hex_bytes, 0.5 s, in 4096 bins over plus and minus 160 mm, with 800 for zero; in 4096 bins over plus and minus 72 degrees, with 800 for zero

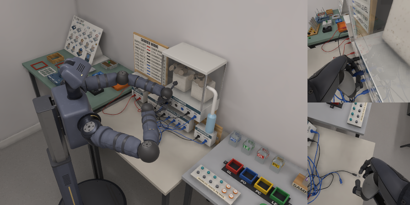R 2 1102 1150, -13 78 61, 38 61 -69, 9, tips 18 30 106, 18 64 108, 7 43 74, -10 40 66, -22 39 60. L 114 1153 1485, 44 88 21, 68 -17 -71, 0, tips 16 -36 105, 18 -59 107, 7 -45 62, -10 -43 56, -22 -42 51. Base. Camera 2133, 1 61 79, 100 -1 0

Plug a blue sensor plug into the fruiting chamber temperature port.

800800800800800800E728008008008008008008008008008008008008008008008427FA823800800800FFF800800800800800800800800800800800800800800800800800800
